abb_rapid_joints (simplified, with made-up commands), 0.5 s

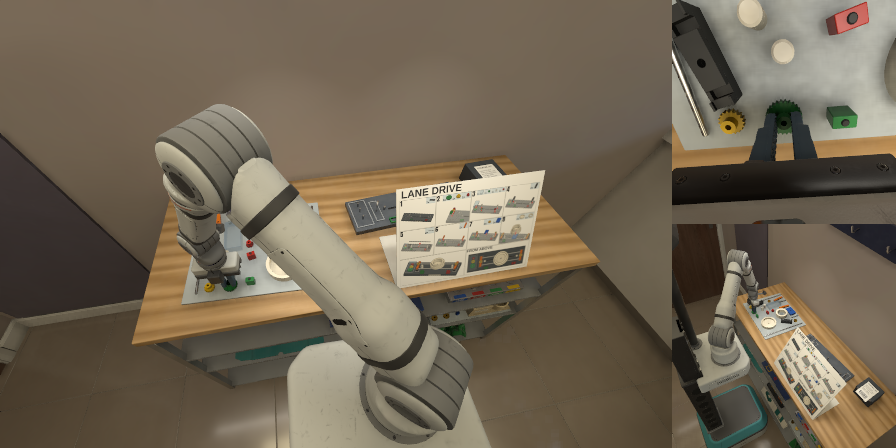R joints -48 46 106 0 28 49, 407 391 31, 0 0 -100, -2 -100 0, 15. Torso joints 598. Base. Head -9 52. Camera -2 139 763, 61 -9 -78, -15 -99 0
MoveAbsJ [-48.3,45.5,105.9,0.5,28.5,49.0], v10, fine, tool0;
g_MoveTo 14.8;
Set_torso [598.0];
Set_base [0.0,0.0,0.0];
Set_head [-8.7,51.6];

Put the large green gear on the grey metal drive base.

MoveAbsJ [-46.9,38.7,107.7,0.5,33.5,48.4], v150, fine, tool0;
g_MoveTo 7.0;
Set_base [0.2,0.0,0.0];
Set_head [-8.8,51.5];
